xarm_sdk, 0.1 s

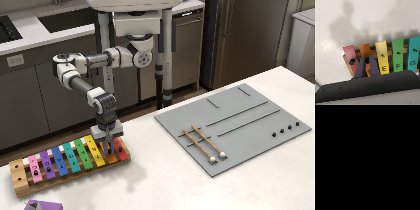R 702 -169 80, 0 -1 -100, 30 -95 1, 13. Base. Camera 1746 -128 1041, -80 11 -59, 14 99 0
arm.set_servo_cartesian([702.4, -169.5, 79.5, 179.2, 0.2, 17.3])
arm.set_gripper_position(101)
base.move(0.0, 0.0, 0.0)

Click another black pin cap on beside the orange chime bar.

arm.set_servo_cartesian([702.5, -169.5, 72.6, 179.5, 0.6, 17.3])
arm.set_gripper_position(1)
